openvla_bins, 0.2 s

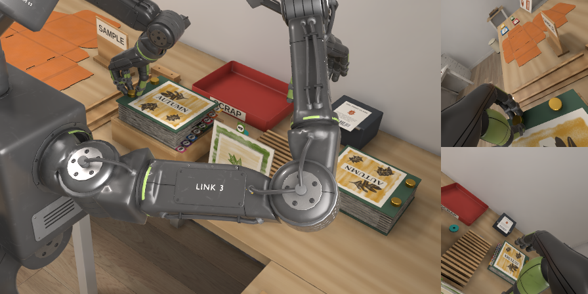R 163 -118 1026, -8 78 62, 60 -46 65, 96, tips 15 -12 123, 21 106 124, 4 106 125, -13 107 122, -28 104 102. L -212 -137 1316, -7 78 62, 88 34 -34, 12, tips 16 -32 125, 24 -58 126, 6 -60 125, -10 -43 56, -22 -42 51. Base. Camera 1632, 7 -78 -62

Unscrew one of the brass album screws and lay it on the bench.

128 128 128 128 128 128 255 128 128 128 128 128 128 128 128 128 128 128 128 128 128 128 128 128 128 128 128 128 0 128 128 128 128 128 128 128 128 128 128 128 128 128 128 128 128 128 128
